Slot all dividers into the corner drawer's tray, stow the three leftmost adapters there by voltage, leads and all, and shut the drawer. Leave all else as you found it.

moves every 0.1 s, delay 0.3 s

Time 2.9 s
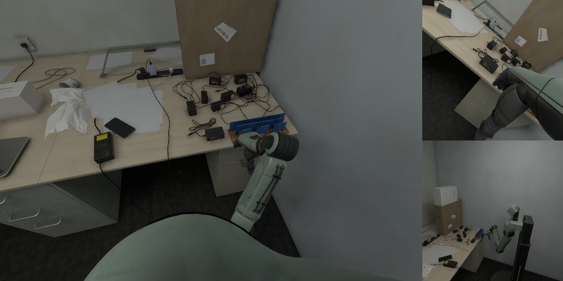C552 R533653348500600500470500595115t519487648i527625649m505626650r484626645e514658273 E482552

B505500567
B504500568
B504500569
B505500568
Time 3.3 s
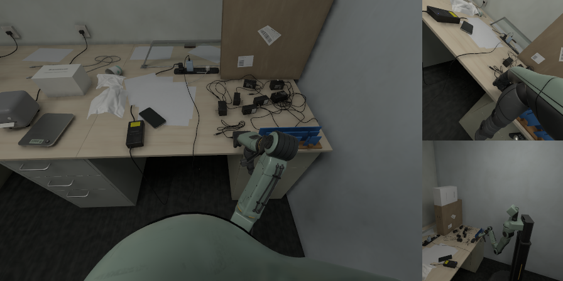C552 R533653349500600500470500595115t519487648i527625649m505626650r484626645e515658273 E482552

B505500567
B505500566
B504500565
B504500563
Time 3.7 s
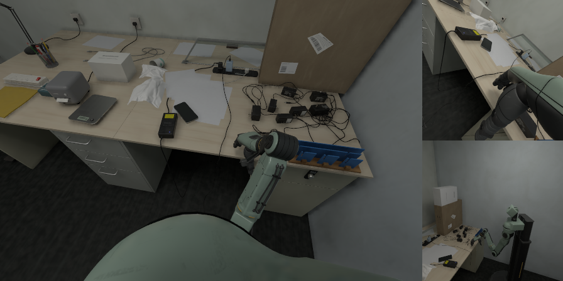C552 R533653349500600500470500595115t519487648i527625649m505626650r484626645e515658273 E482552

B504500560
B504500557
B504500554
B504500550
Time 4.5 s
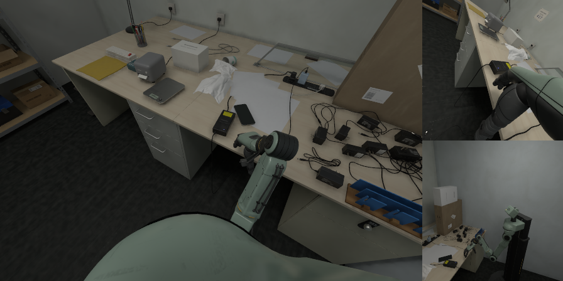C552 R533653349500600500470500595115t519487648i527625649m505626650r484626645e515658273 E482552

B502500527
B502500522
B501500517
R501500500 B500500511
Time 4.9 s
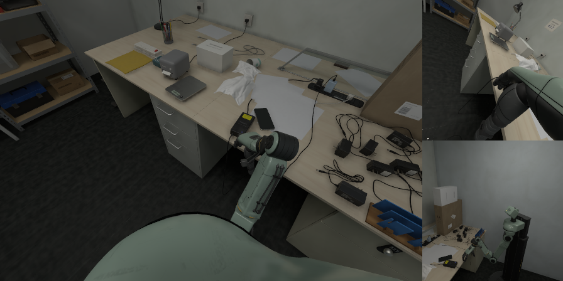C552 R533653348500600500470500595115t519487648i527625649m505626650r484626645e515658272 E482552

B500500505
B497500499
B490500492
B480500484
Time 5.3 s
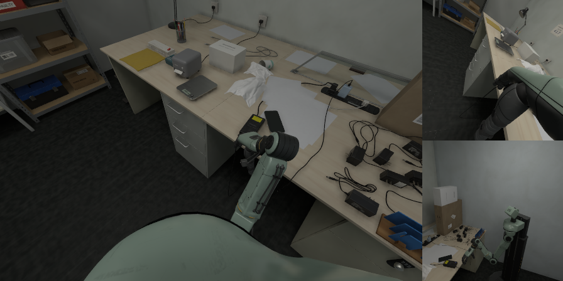C552 R533653348500600500470500595115t519487648i527625649m505626650r484626645e515658272 E482552

B470501477
R501498498 B461501470
B454502467
B448502463
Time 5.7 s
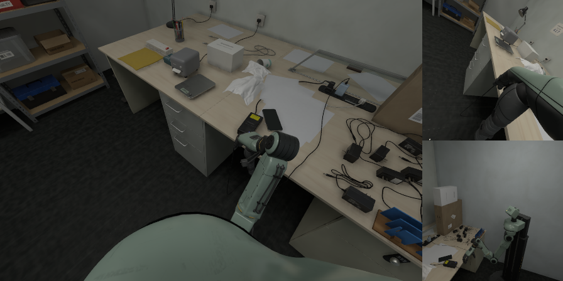C552 R533653348500600500470500595115t519487648i527625649m505626650r484626645e515658272 E482552

B444502462
B442502461
R500500499 B443502460
B445502461
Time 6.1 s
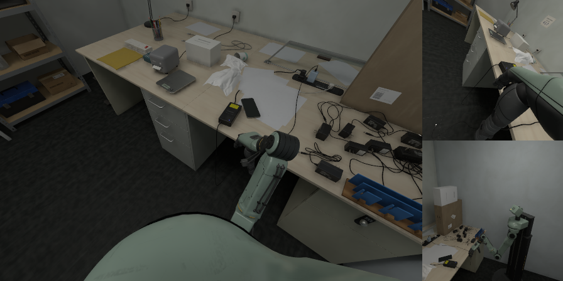C552 R533653348500600500470500595115t519487648i527625649m505626650r484626645e515658272 E482552

B449502464
B454502468
B461501474
B470501481
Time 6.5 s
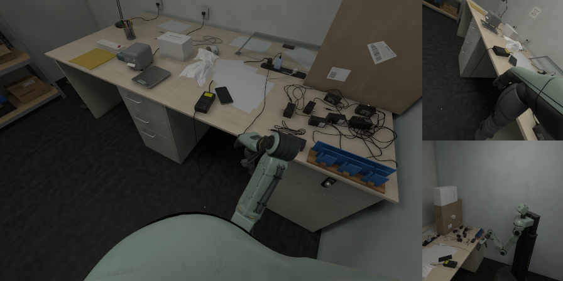C552 R533653348500600500470500595115t519487648i527625649m505626650r484626645e515658273 E482552

B480501486
R499501502 B490501493
hold
hold
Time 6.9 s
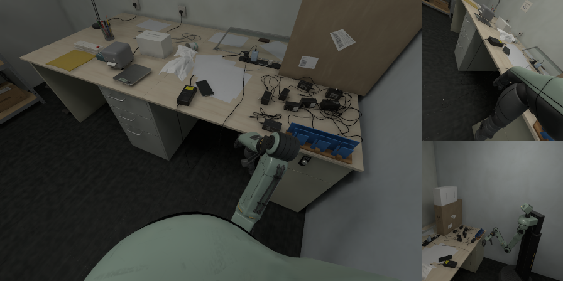C552 R533652349500600500470499595115t519487648i527625649m505626650r484626645e515658273 E482552

hold
hold
B500500500
Rm500498500
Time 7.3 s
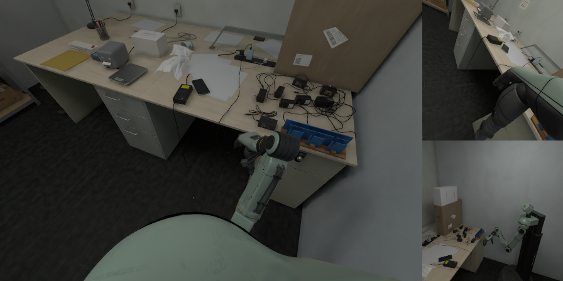C552 R533653348500600500470500595115t519487648i527625649m505626650r484626645e515658272 E482552

Ri497500500m500477498r500488501
Ri495500500m501448482r500451492
Ri493500499m502435455r502430465
Rm502453449r503439438
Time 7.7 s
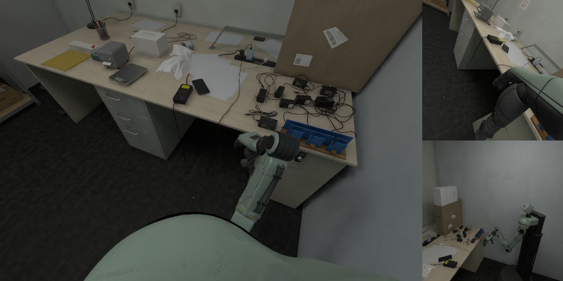C552 R533653348500600500470500595115t519487648i527625649m505625650r484626645e515658272 E482552

Rm502479464r504471444
hold
Rm500498492
Ri499500500m500500494
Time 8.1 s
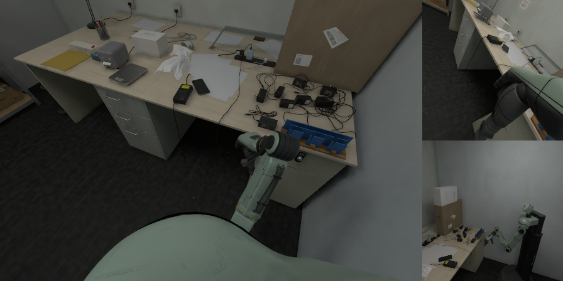C552 R533653348500600500470500595084t519487648i521622650m507558609r485555612e515658273 E482552

R503501500501502501500t500503501i500497500r500500499
R508503501502506503500t500507501i500494500
R513506501503510504500t500510501i500491500
R518508502504514506500t500511501i500491500
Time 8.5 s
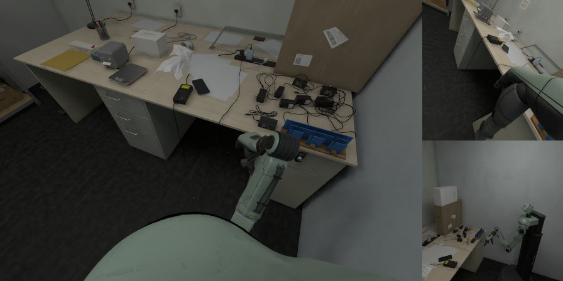C552 R533653348500600500470500595080t520487647i520620650m508552591r487548580e515658273 E482552

R521509502505516507500t500510500i500490500
R521509502505516506500t500511500i500489500
R520510502505516506500t500510500i500489500
R520509502505516506500t500510500i500489500
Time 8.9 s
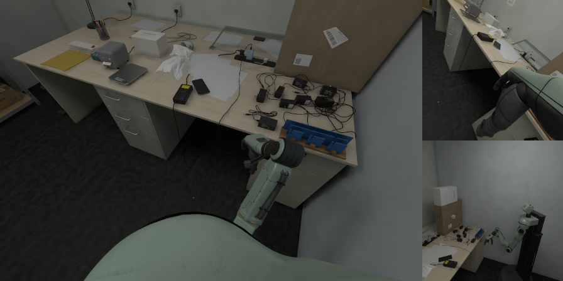C552 R539655349494600505484494599066t520497649i520611650m508553590r487548580e515660268 E482552

R520509501505516506500t500510500i500489500
R520509502505517506500t500509500i500489500
R521510502505517506500t500509500i500495500
R520510501505516506500t500510500i500495500
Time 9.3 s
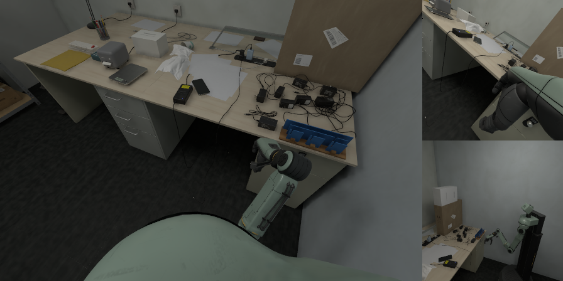C552 R547659350486598514507487599049t520508649i520599650m508553590r487548580e513661262 E482552

R520509501505516506500t500501499i500496499
R520509502505516506500t500510498i501485497m500500497r500500498
R520509502505516506500t500501500i500499500m500499500r499500500
R519510502504516506500t500503501m500500501
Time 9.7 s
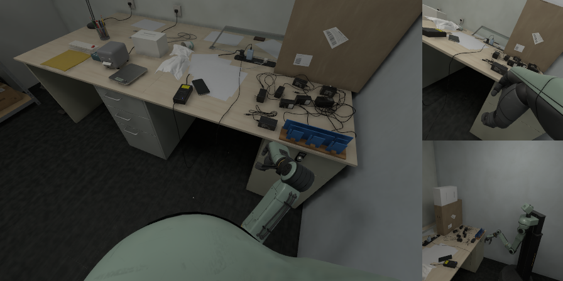C552 R556663352481595525533482593032t520519649i520588650m508553590r487548580e510663257 E482552

R519510502505517506500t500506500i500498500m500500501r500501500
R519510502505517506500t500501500i499503500m500501501r500500501
R519510501505516506500i499502500
R519509501505516506500
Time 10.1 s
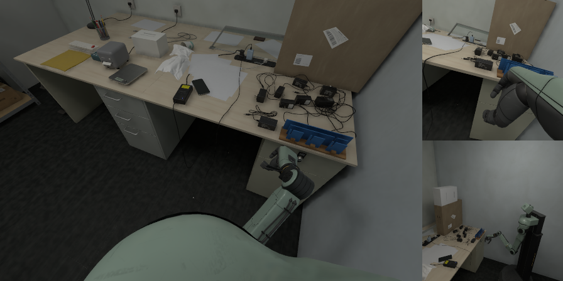C552 R566667353479590538559481579023t520525649i520583650m508552589r486548579e508663254 E482552

R519510502504517507500
R519509502504517507500
R519509502505516506500
R519509502505516506500
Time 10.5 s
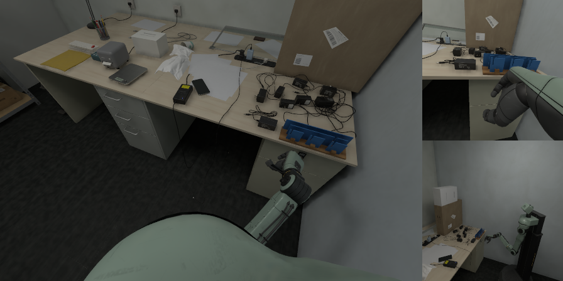C552 R575671354481585550578483560023t520527649i520585650m508553590r486548580e506664252 E482552

R519510503504517506500
R519510503504517506500
R518509503505516506500
R518509502505516506500
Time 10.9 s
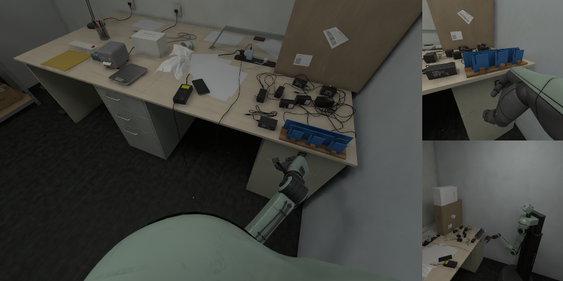C552 R582675355484579559591488540023t520527649i520585650m508553590r486548580e505664252 E482552

R518509502504517506500
R518509503504517506500
R518510503505516506500
R519510503505516506500
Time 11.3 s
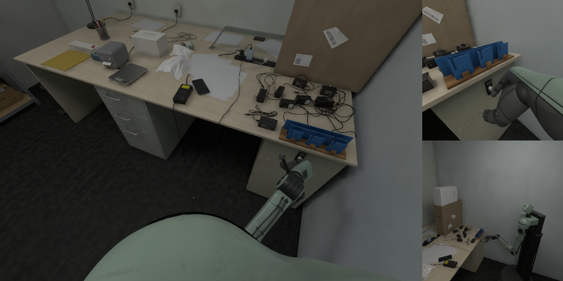C552 R592679357494573568599497512023t520527649i520585650m508553590r486548580e506664254 E482552

R519509503504516507500
R518509503504516507500
R516508502504515506500
R513506502503513505500
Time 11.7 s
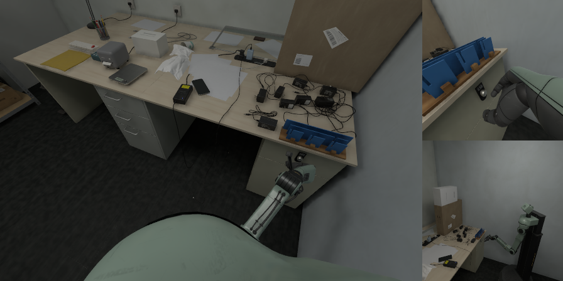C552 R601683358504567574599507487023t520527649i520585650m508553590r486548580e509663257 E482552

R510504502502510503500
R507504501501506502500
R504502500501503501500
hold
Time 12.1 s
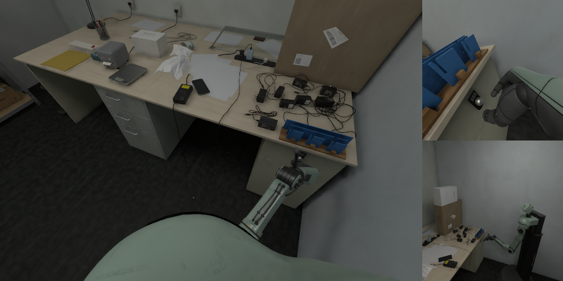C552 R609687360515564576592518467023t520527649i520585650m508553590r486548580e513661262 E482552

R500500500
hold
hold
hold
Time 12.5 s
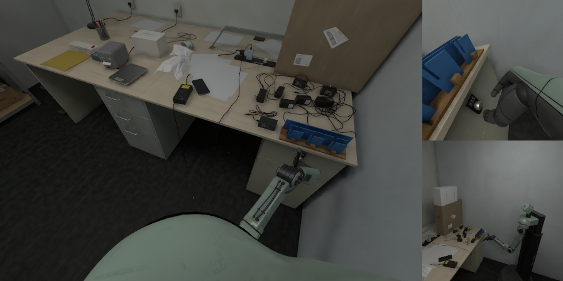C552 R611688360518563576590521461023t520527649i520585650m508553590r486548580e514661263 E482552

hold
R501504510500501500500t500501500
R503509519
R505509520
R505507516
R505505513
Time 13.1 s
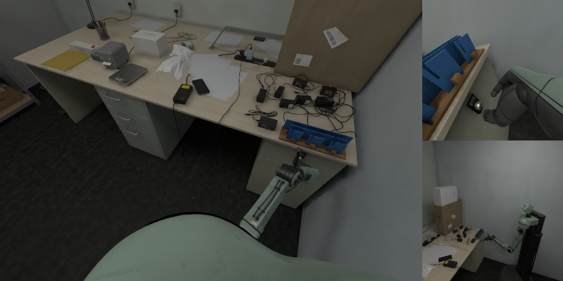C552 R612689362519563576590521461023t520527649i520585650m508553590r486548580e515661265 E482552

R504504511
R503502507
hold
hold
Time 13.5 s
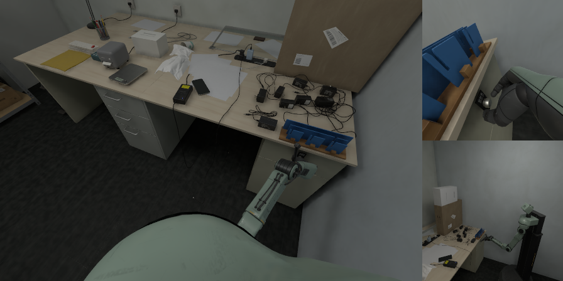C552 R614692369519563576590521461023t520527649i520585650m508553590r486548580e518658270 E482552

Rt500501500i500499500
Rt500505500i501496500
hold
Ri500496500
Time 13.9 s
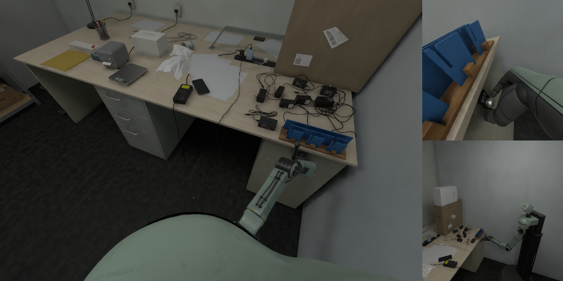C552 R615693371519563576590521461023t520527649i520585650m508553590r486548580e519658272 E482552

Rt500504500i500496500
Rt500504500i500496500
Ri500496500
Rt499504500i500496500
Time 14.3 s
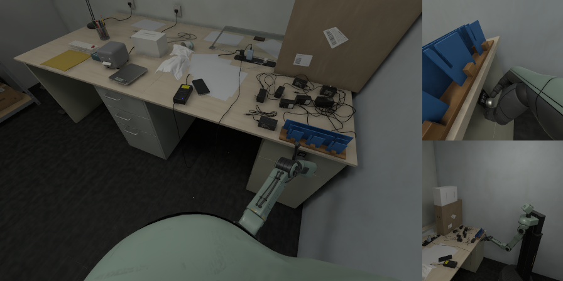C552 R615693371519563576590521461016t520532649i521581650m508553590r486548580e519658272 E482552

Ri500496500
Rt500505499i501495499m500499499r500500499
Rt502516495i503484495m500499496r500500497
Rt503526490i505474490r500500496
Rt503528489i505472489m500500496
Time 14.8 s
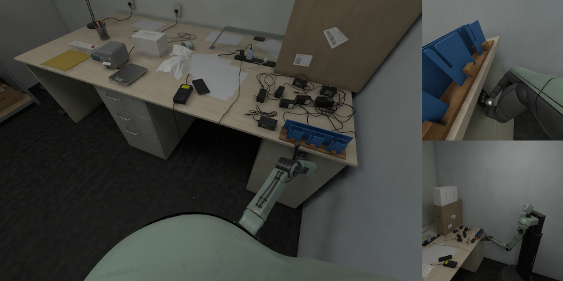C552 R615693371519563576590521461010t519536649i520577650m508553590r486548580e519658272 E482552

Rt503529489i504471489m500500496r500500496
R500499500500500500500m500500496
R500499500m500500496r500500497
Rm500500496r500501497
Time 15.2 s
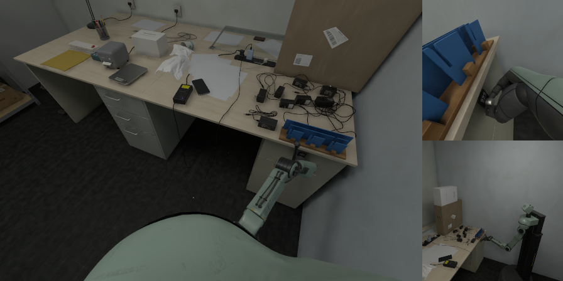C552 R614693371519563575590521460007t520538648i523575650m508552586r486548576e519658272 E482552

R499500499
R498500495m500500496r500501497
R494500487
R488500473m500501497r500501497
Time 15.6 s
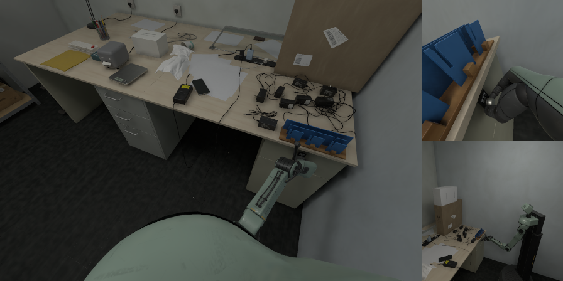C552 R614693371519563575589521460007t520538648i521575650m508552580r486549572e519658272 E482552

R483500461
R480500455
R480500454m500501499r500502499
R481500455
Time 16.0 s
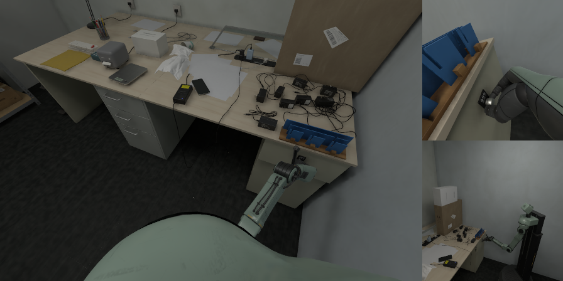C552 R611693363519563575590521461007t520538648i521575650m508553577r486550569e516660267 E482552

R481500455
R481500455
R481500455
R481500456
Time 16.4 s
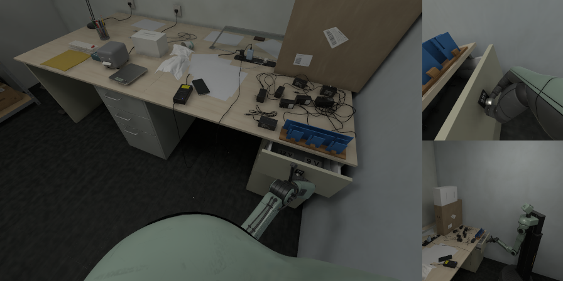C552 R602693343519563575590521461008t520538648i521575650m508554576r486552568e504664251 E482552

R481500456
R481500456
R481500456
R481500456
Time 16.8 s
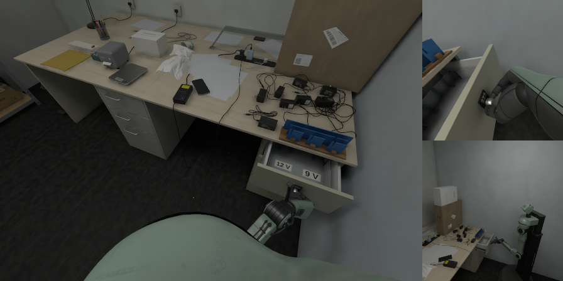C552 R595693326519563575590521461008t520538648i521575650m508554575r486552568e489665238 E482552

R482500457
R485500466
R489500476
R493500483
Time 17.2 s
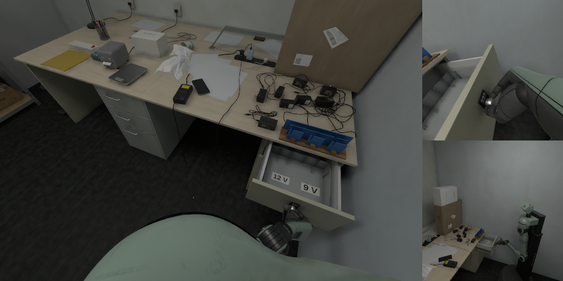C552 R586693307519563576590521461008t520538648i521575650m508554575r486552568e473662229 E482552

R495500487t503522493i504478492
R497499493t501508498i501492498
Rt499500500i500501500
Rt500499500
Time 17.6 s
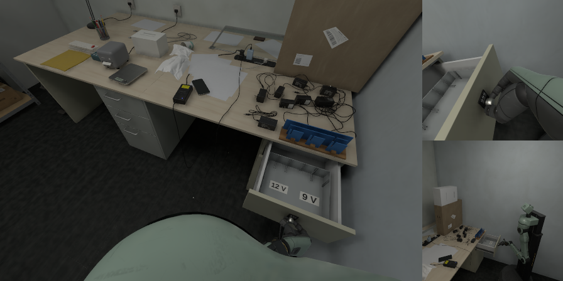C552 R580693294519563576590521461008t520538648i521575650m508554575r486552568e461658229 E482552

Ri500501500
R500500500t500500499
Rt500498500i499502500
Rt500493500i499506500m500498503r500498503
Rt500492500i499507499m500499505r500497507
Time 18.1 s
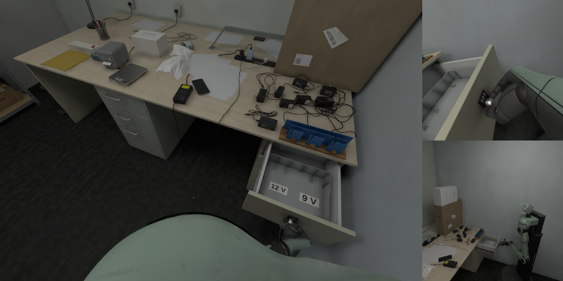C552 R580693293519563575590521461011t520536649i521577650m508554575r486552568e460658229 E482552

Rt500495500i500504499m500499510r500497508
Ri500501500m500499509r500498508
Rm500500508
R500500499t500498500i500502500m500500504r500500503
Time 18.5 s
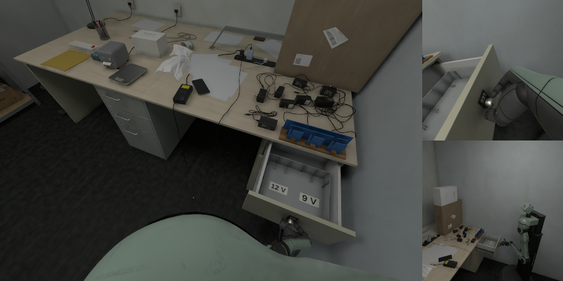C552 R580693293519563575590521461018t520530648i520583650m508553578r486550571e460658229 E482552

R498498494t500494500i500506500r500500502
R496495489t500491500i500509500m499500501
R494494488t500490500i499510500
R495495489m500500501
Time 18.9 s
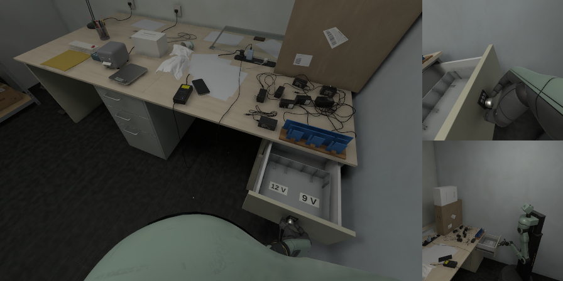C552 R580693293519563576590521461022t520528648i520585650m508552588r486548579e460658229 E482552

R497497493
hold
hold
hold
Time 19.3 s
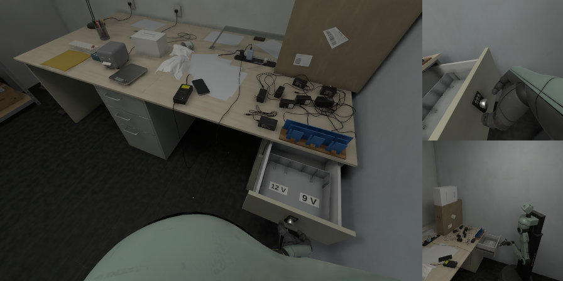C552 R578690288519563576590521460037t519517648i519595650m508552589r486548580e456656232 E482552

hold
Rt500497501i501504501m499500505
Rt500488502i504511502m498506527
Rt500481501i508522501m498534551
Rt501479499i509523499m501563552
Rt500481497i504512498m502560532
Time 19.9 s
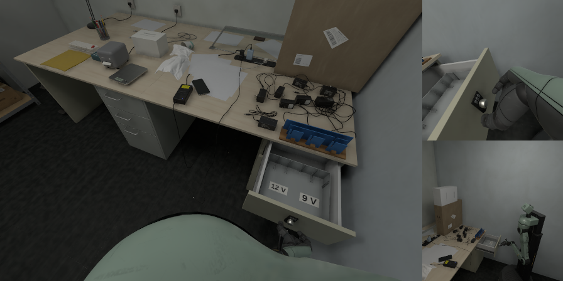C552 R578690288519563576590521461041t519515649i520598651m508552593r486548580e455656232 E482552

Ri504507498m501543509
Rm501519500
hold
hold
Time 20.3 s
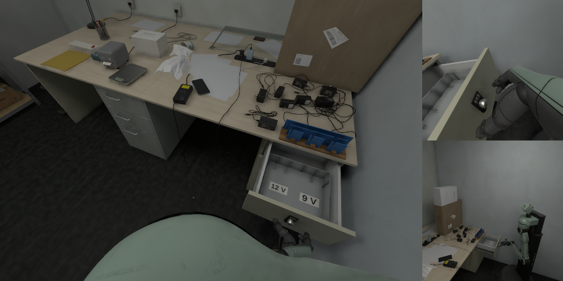C552 R578690288519563576590521461106t520490648i528619651m508613650r486548580e455656232 E482552

Rm500501500
R500497500499499500500t500507501i500498500m500497500
R500487500497497498500t500511501i500494500m500493500
R500475500495494495500t500513501i500492500m500490500
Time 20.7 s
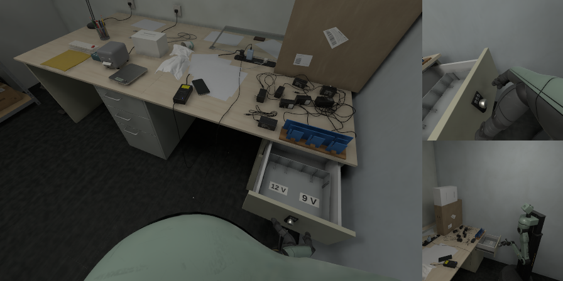C552 R578690288519563576590521461115t519487647i530623650m508625650r486548580e455656232 E482552

R500465499494490491500t500512500i500492499m500489500
R500458499494488489500t500511500i500492499m500489500
R500457501494487488500t500511500i500491500m500489500
R500460504494487488500t500511500i501490500m500489500
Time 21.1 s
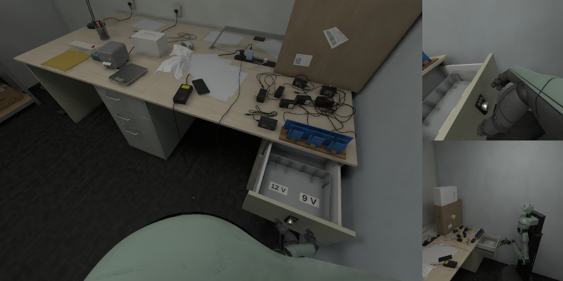C552 R578683287517566573593514466098t519499649i530615650m508617650r486548580e455657232 E482552

R502467510493488489500t500511500i501489500m500489500
R503475516493488489500t500511500i500489500m500489500
R504482522493488489500t500510500i500489500m500489500
R505487526492488489500t500509500i500489500m500489500
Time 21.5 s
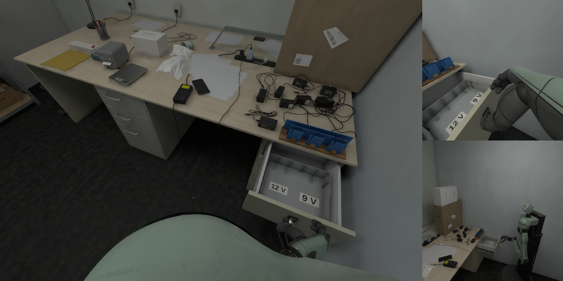C552 R577666288516570570598496482075t519511649i530605650m508605650r486548580e457658236 E482552

R506490529491489490500t500508500i500489500m500489500
R505492530490490490500t500508500i500489500m500489500
R505492531489490490500t500509500i500489500m500489500
R505492531489490490500t500509500i500489500m500489500
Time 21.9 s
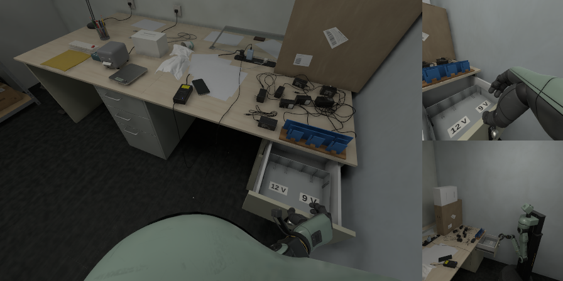C552 R579658297516576563597478502049t519523649i531591650m508591650r486548580e467661234 E482552

R505492531489490490500t500509500i500494500m500495500
R505492531488490490500t500503500i500496500m500496500
R505492531487491491500t500503500
R505492531488492491500t500501499i500497499m500497499
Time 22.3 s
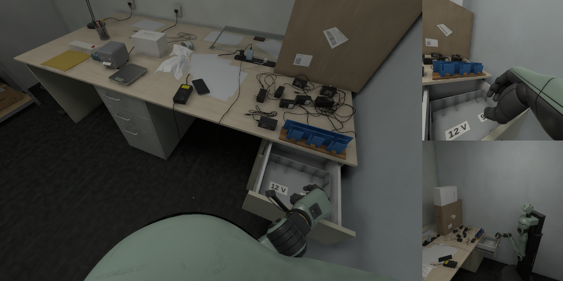C552 R582654312520584551590464524022t519535649i531576650m508576650r486548580e480664234 E482552

R505492531488491490500t500499500i500499500m500499500
R504493531488491490500t500501500m500501500
R504493531488492491500m500501500
R505493531488491491500
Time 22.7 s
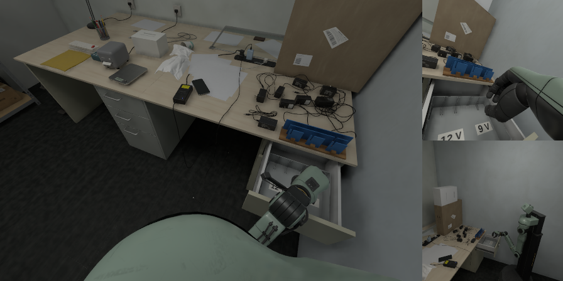C552 R585651325527589536580458544015t520539648i531573650m508573649r486548580e494665241 E482552

R505493531488491491500
R504493531489491491500
R504493530489490491500
R504493530489490490500
